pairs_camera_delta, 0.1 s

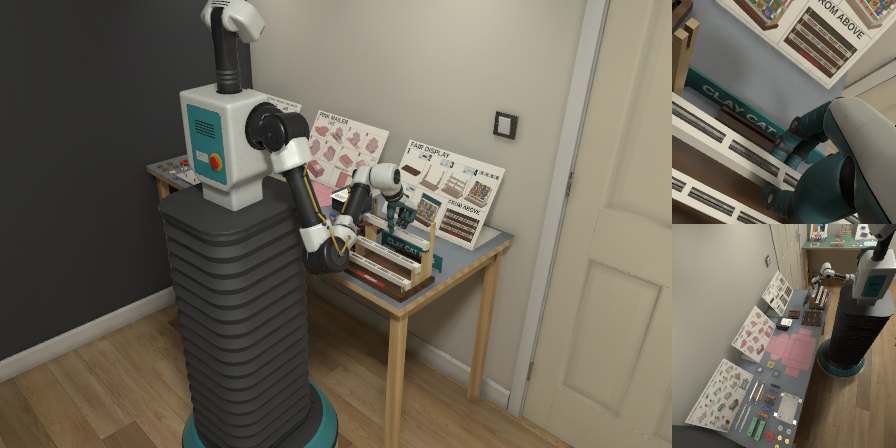R 188 13 1765, -10 91 41, 72 -21 66, 17, tips 15 30 124, 24 62 126, 6 63 125, -11 43 56, -22 42 51. Base. Camera 1798, 0 -88 -47

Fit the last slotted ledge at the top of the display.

position x=+5 y=+6 z=+7 rotation rx=-1.5 ry=-1.0 rz=+1.8 grip=-15 thumb thumb_x=+1 thumb_y=+14 thumb_z=-4 index index_x=-1 index_y=-7 index_z=-2 middle middle_x=+0 middle_y=-6 middle_z=-2 ring ring_x=+0 ring_y=+0 ring_z=+0 little little_x=+0 little_y=+0 little_z=+0 | base forward=+0 left=+0 turn_left=+0.0
